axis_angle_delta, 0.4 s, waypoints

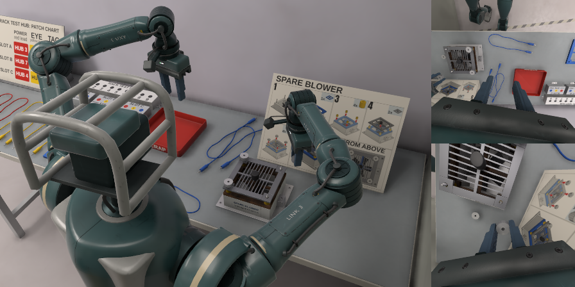R 562 -97 135, 0 1 -100, 72 69 1, 25. L 397 209 354, 1 -1 -100, 0 100 -1, 42. Base. Camera -224 -486 968, 56 50 -66, 62 -78 -7

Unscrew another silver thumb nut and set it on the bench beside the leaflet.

right position: 1.9 -2.4 -2.2; rotation: 0.01 0.01 -1.00 44.2; gripper: 1.8
left position: 0.0 0.0 0.0
base: 0.0 0.0 0.0
